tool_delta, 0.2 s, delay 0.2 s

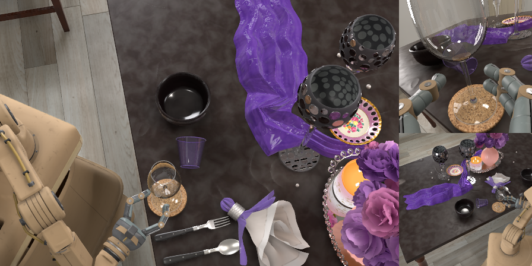R -80 1226 335, 60 6 80, 78 18 -60, 40, tips 0 -29 122, 10 26 124, -10 26 123. Camera 1316, 2 92 39, 100 -2 0

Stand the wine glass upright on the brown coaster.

R524496456500500500513t500494500i500507499m500507500
